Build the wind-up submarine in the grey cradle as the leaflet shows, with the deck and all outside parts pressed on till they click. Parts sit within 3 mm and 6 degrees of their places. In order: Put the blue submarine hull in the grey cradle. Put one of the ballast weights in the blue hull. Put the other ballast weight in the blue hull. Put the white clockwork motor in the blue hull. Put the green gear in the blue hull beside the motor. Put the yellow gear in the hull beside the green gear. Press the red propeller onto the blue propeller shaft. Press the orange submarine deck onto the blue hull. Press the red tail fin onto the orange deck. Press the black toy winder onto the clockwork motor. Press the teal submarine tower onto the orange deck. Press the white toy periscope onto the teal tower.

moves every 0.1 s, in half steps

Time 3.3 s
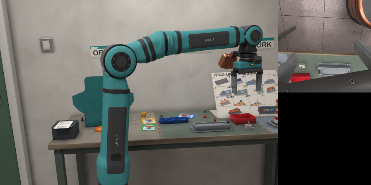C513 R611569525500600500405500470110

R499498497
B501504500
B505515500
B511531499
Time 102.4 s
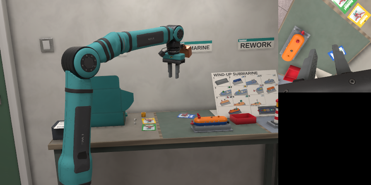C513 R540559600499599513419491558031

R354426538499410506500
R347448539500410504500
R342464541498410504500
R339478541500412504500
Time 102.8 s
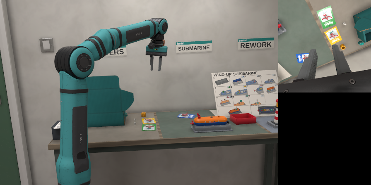C513 R516551607491599510401490511031

R338488543499414502500
R339494546499418502500
R340494544499420502500
R339496546498422504500
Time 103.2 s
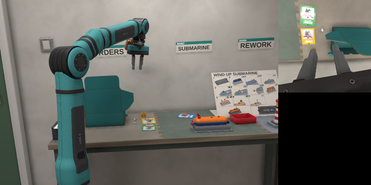C513 R490549615488599504407490465031

R341496547498422504500
R340498549498424504500
R341496547498426504500
R340498549496430503500
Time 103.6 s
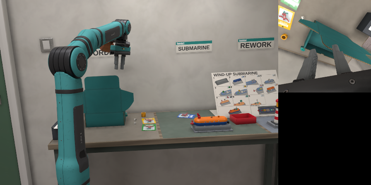C513 R465549623487599497430488429031

R342496549497432501500
R342498549497432501500
R342498549497434501500
R344504550496432500500
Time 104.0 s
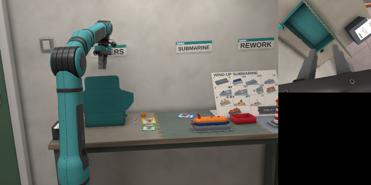C513 R443548630489599491458487410031

R346514551496430500500
R351534554496426500500
R360554554496420498500
R374580551496416498500
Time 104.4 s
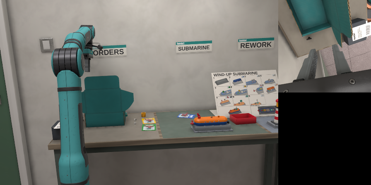C513 R416554640496599485503485401031

R391602548496414498500
R411624544497414496500
R430636540497416496500
R448646535497420496500
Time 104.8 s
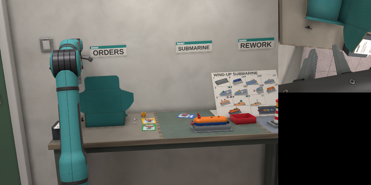C513 R402574647506598483548482414031

R463652531497424496500
R476656528500426496500
R485658526502430496500
R493656523502434496500
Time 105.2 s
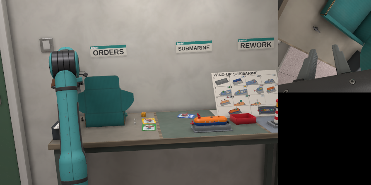C513 R398600652515598487578480441031

R500648520501440498500
R502624514501450498500
R505594509501462498500
R503556504501478498500
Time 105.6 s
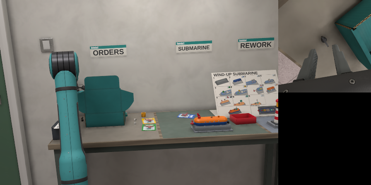C513 R398620655519598492591479465031

R502526501
hold
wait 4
R503498499
hold
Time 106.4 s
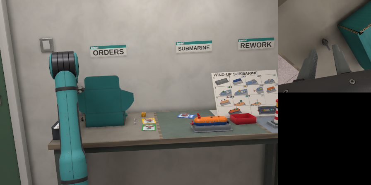C513 R398622655520598493592479467031

hold
hold
hold
R504512497
R506528496
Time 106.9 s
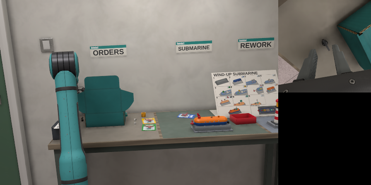C513 R398623655520598493592479467031

R509542495
R509544495
R506530496
R504514497
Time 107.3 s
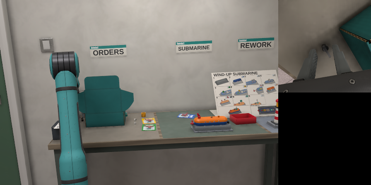C513 R400630655520598493592479467031

hold
hold
hold
R501498498500500500469
hold
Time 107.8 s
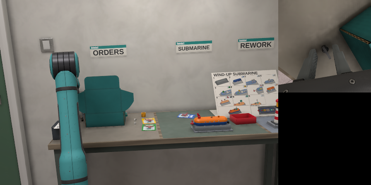C513 R400630655520598493592479467029

hold
hold
hold
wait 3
R498486499
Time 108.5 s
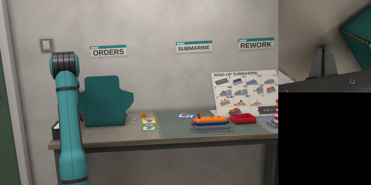C513 R400630655520598493592479467003

R496472500502502501500
R496442498501518503500
R503416499503536504500
R516388499504560506500
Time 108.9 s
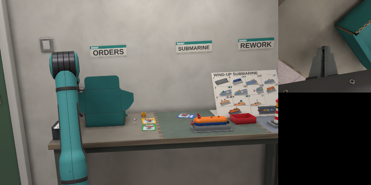C513 R400621655518598491588480457003

R530372497504576506500
R553370496506586507500
R575380495506588507500
R604402496506586505500
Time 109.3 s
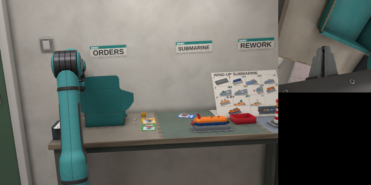C513 R408601655509599488559485421003

R629426494505582504500
R646456496504574502500
R656482494504564502500
R657498490503554499500
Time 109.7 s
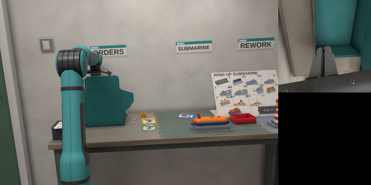C513 R431594654501599488522488403003

R660506484503544499500
R659506477503538499500
R658506470503532499500
R657502463504528497500
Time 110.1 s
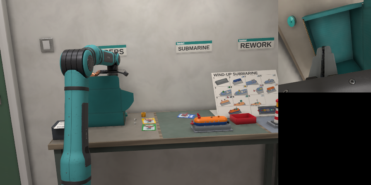C513 R454596651498599489502489401003

R655498456504524497500
R655496451504520497500
R653494448503516499500
R652494445503514499500
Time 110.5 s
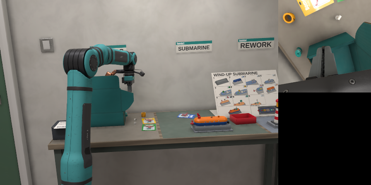C513 R483595643497600491488491401003

R649492442504512497500
R651490438504510497500
R648488435504506497500
R649486433504504497500
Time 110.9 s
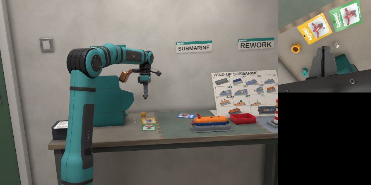C513 R507594634497600493483493402003

R647486432504504497500
R646484429504502497500
R645484427504502497500
R643486426504500497500
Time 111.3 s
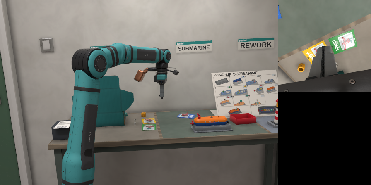C513 R531592622497600496480495402003

R643486426504500497500
R643490426504498497500
R645494427503496499500
R645500427503494499500
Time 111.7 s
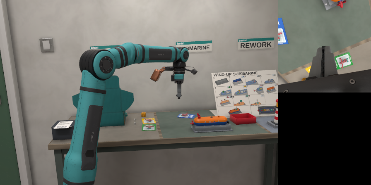C513 R551591612498600498481497402003

R645506427503492499500
R643516426504490497500
R640526429504488497500
R631546433504482497500
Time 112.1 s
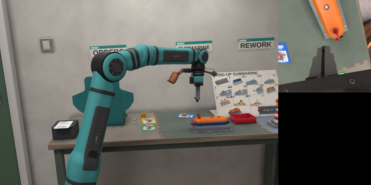C513 R578594599498600500486500401003

R616562442501476498500
R587576457501474498500
R555576473499474497500
R526556488501482498500
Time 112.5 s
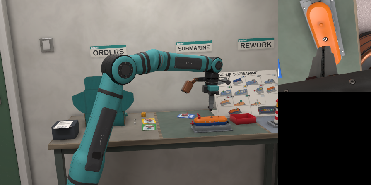C513 R592606592498600500500500400003

R510530494
R502510496500496500500
hold
hold
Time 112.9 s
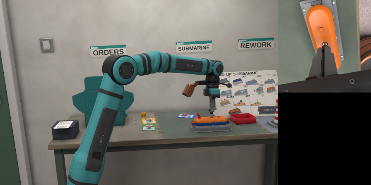C513 R592608592499600500503500400003

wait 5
R497496496
hold
hold
R499502497
R499508497
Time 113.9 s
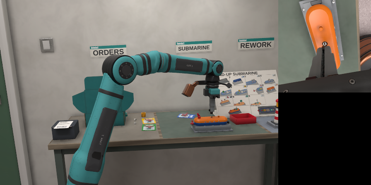C513 R592608592499600500503500400003

R499512497498500499500
R499514497
R500516500
R500520500
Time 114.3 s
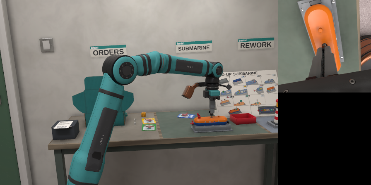C513 R592611592499600499503499400003

R501524498
R499526497
R497532496
R496530498
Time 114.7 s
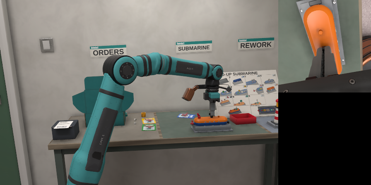C513 R593614592499600500503500400003

R498532499
R498532499
hold
hold
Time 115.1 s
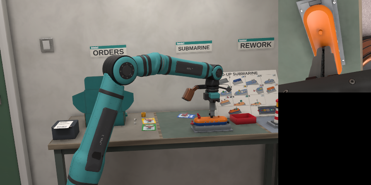C513 R593614592499600500503500400003

R498514499
R498500499
R498496499
hold
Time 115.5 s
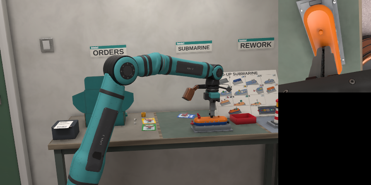C513 R593614592498600499503499400003

R497498496
hold
hold
R497498496500502500512
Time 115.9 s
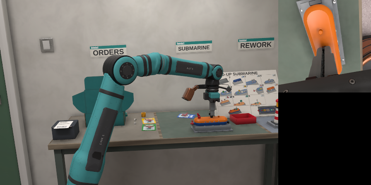C513 R592614592499600499503499400003

hold
hold
hold
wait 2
R501472498
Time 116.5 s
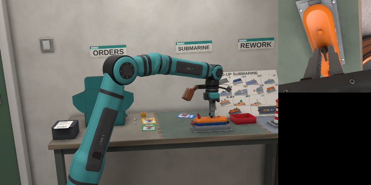C513 R592614592499600499502499400015

R497450501
R481438511501500503500
R457444526500502504518
R424462548501504507500
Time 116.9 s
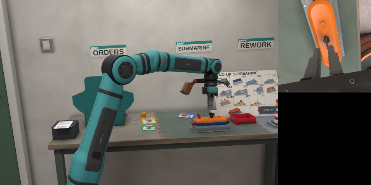C513 R589606595497600499502499400025

R400478568501506507500
R380492581501506507500
R373502586501506507500
R372508590501506507500
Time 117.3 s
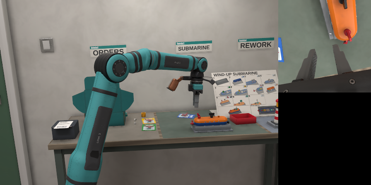C513 R570605608494600499498499400033

R372512590502506505500
R372514590501506507500
R370516589500506509500
R368516588501508512500
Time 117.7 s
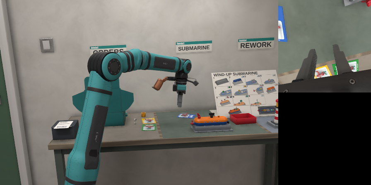C513 R550607623490599499495499400033

R366516587502508514500
R364516587503510517500
R364518587503510521500
R363518586504510524500
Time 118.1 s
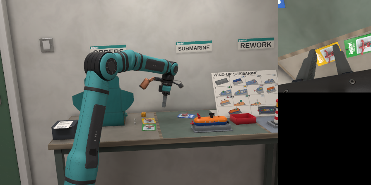C513 R531610635483598501490499401033

R363518586504510529500
R361518585507512532500
R359518584508512535500
R359520584509514537500
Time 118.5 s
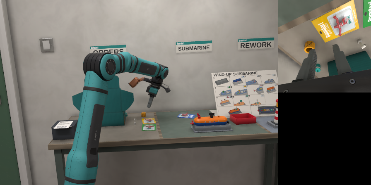C513 R508613650467594505484499401033

R359520584509514537500
R362522583509516537500
R369524577510516536500
R391524562510516531500
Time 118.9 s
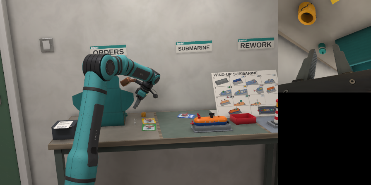C513 R486617663450586512476499403033

R419522546508514526500
R452514526506510516500
hold
R492500503503502504500
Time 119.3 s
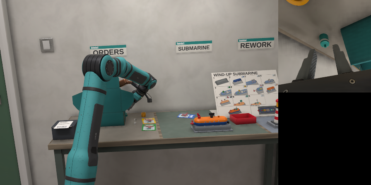C513 R476621669442579518470499405033

hold
hold
hold
R491510500
R480524504
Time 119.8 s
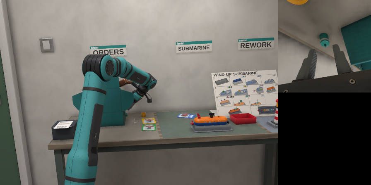C513 R475621670441579519470500405033

R471534506
R470538508
R471536506
R472532507
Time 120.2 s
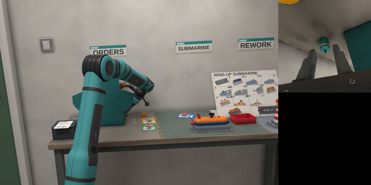C513 R471627671441579519470500405033

R480520504
hold
hold
hold
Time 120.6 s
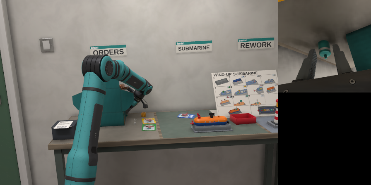C513 R468630672441579519470500405033

R499498497500502500467
hold
hold
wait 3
R506488496
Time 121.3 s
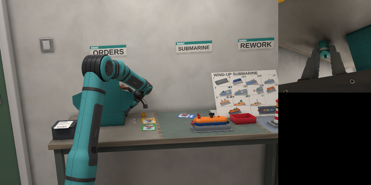C513 R468630672441579519469500405021

R515478492500502500500
R536464479500518500500
R561454465500536500500
R590446445501560498500
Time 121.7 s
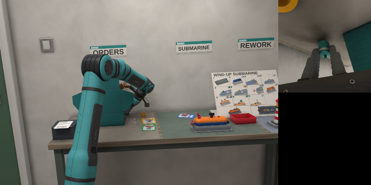C513 R473626669443579523462499408021

R614444432501576498500
R630446422501586498500
R638448419501592498500
R640452418501592498500
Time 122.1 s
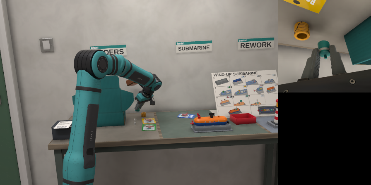C513 R490619660455579543430499428021

R644454415501594498500
R646456414501592498500
R647458412499594497500
R650462411499594497500
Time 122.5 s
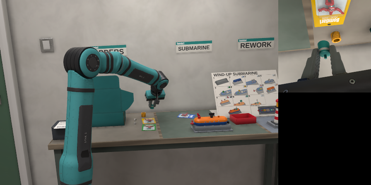C513 R516611645486579560402499479021

R651464410499594497500
R652468408499592497500
R652470408499592497500
R654472407499592497500
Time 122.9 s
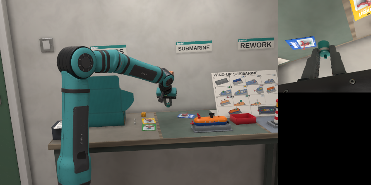C513 R541606630517579559405498530021

R654472407500592496500
R652476406500592496500
R652478403499590497500
R652482403499590497500
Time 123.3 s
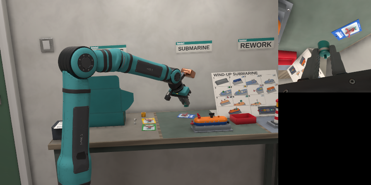C513 R565603615544579543431499573021

R652484401499590497500
R649494404497590496500
R644500406497584496500
R621512422497570496500
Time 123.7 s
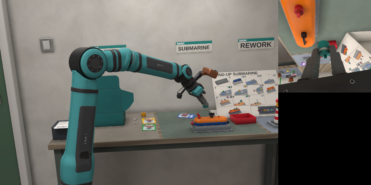C513 R589602600558579517474499596021

R595524439497552496500
R557536463498532499500
R527544480498516499500
R508534493
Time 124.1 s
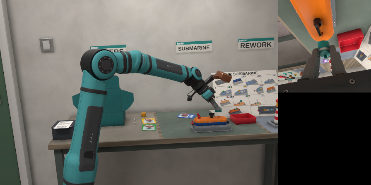C513 R602607592561579502497500600021

hold
hold
hold
hold
R498502499501500503500
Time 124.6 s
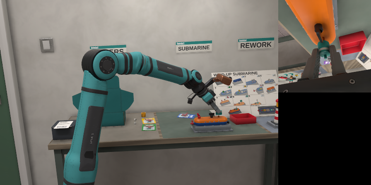C513 R602610592561579501498500600021

R498506499
R498512499
R499516497501500503500
R499520497
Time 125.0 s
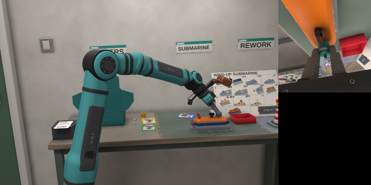C513 R602612592560580502498500600021

R502522496
R503526499
R505522498
R505524498
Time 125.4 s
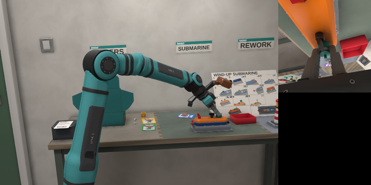C513 R602614592561579502498499600021

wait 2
R501510498
R499500497
R498494499
R497490496
